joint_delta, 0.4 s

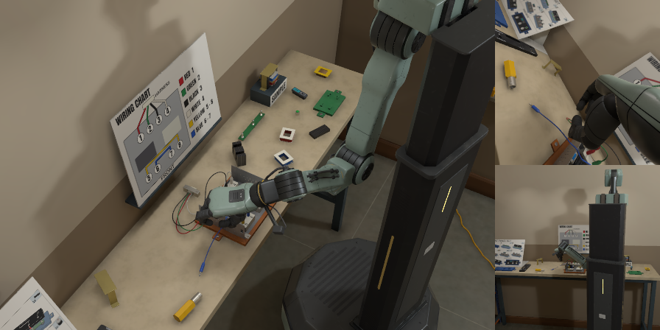R joints -96 11 114 -45 -86 28, 178 542 118, 38 10 -92, 58 75 32, 4, tips 22 40 129, 24 73 131, 8 53 89, -13 48 79. Torso joints 660. Base. Camera -658 1197 1472, 50 -47 -73, -68 -74 0

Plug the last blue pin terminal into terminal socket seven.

R497568401501417665499t500500500i500500500m500500500r500501500 B500500500
